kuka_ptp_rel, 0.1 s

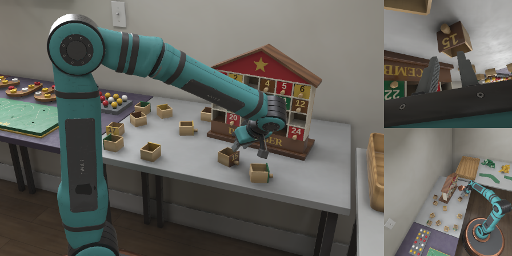R joints 43 -2 121 41 74 -117, 522 -237 78, 34 54 -77, -85 52 -1, 30. Base. Camera -515 -684 671, 77 47 -43, 52 -85 1

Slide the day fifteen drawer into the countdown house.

PTP_REL {A1 0.03, A2 1.20, A3 -1.23, A4 -1.32, A5 2.46, A6 -3.20}
